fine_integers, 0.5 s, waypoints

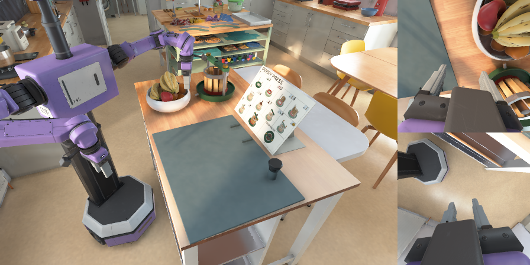R 440 -212 1034, 0 8 -100, 100 0 0, 38. L 410 392 1121, -1 0 -100, -50 86 0, 76. Base. Camera 1046 -490 1674, -42 65 -64, 85 53 -1
44034,-21208,103352,-21863,-21804,-882,3800,41021,39182,112128,8188,-30260,-32,7570,0,0,0

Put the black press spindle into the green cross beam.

43991,-21485,103346,-21853,-21791,-904,3800,41121,38883,112109,8187,-30260,-68,7570,5,0,-2305
